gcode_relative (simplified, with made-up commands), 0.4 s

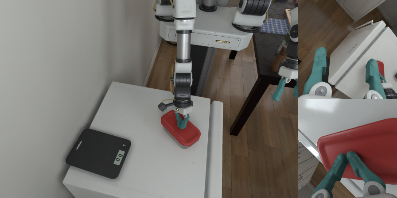R 523 -26 79, 43 15 -89, -57 -72 -40, 0. L 488 274 302, 40 9 -91, 47 -87 12, 72. Camera 1021 -50 798, -64 -14 -76, -23 97 1

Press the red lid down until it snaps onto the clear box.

T1 G91 G1 X0.0 Y-0.1 Z-5.0
T2 G91 G1 X-0.4 Y0.1 Z0.2
